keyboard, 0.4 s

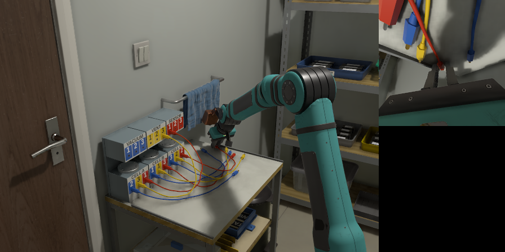R 101 752 1565, -25 84 49, -90 0 -45, 18. Base. Camera 769, -1 39 92, 100 2 0

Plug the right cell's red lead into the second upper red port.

> f1 x18
